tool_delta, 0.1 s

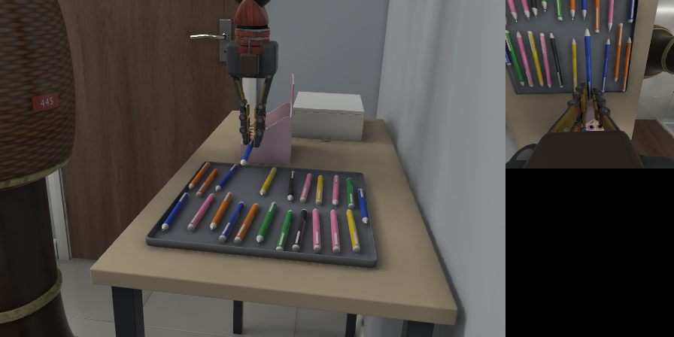R 5 260 918, 2 100 4, -99 1 14, 9. Base. Camera 347, 1 34 94, 100 -2 0

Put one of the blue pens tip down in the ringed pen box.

R481501472508485507491 B500500500
